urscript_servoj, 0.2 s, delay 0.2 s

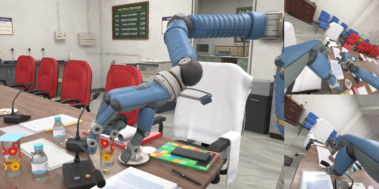R joints 90 37 68 83 25 63 -85, 931 -360 211, 34 -23 -91, 86 -30 40, 47, tips 27 25 198, 27 124 200, 11 70 120, -18 64 107. L joints 126 41 51 115 70 13 -53, 675 -7 472, -7 -87 -49, -97 -6 23, 154, tips 26 17 196, 37 -167 199, 7 -168 200, -22 -169 194. Torso joints 332. Camera 1345 154 488, -71 -68 -19, -70 72 1
servoj([1.5746, 0.6381, 1.1930, 1.4444, 0.4396, 1.1016, -1.4822]) # right
rq_move(178) # right
set_thumb([0.027, 0.025, 0.198]) # right
set_index([0.027, 0.124, 0.200]) # right
set_middle([0.011, 0.070, 0.120]) # right
set_ring([-0.018, 0.064, 0.107]) # right
servoj([2.2008, 0.7161, 0.8960, 2.0080, 1.2188, 0.2309, -0.9296]) # left
rq_move(0) # left
set_thumb([0.026, 0.017, 0.196]) # left
set_index([0.037, -0.167, 0.199]) # left
set_middle([0.007, -0.168, 0.200]) # left
set_ring([-0.022, -0.169, 0.194]) # left
set_torso([0.332])

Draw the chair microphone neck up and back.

servoj([1.5260, 0.6107, 1.1823, 1.3713, 0.3785, 1.0472, -1.4403]) # right
rq_move(177) # right
set_index([0.027, 0.125, 0.200]) # right
set_middle([0.010, 0.070, 0.120]) # right
servoj([2.2042, 0.7165, 0.8937, 2.0096, 1.2227, 0.2281, -0.9321]) # left
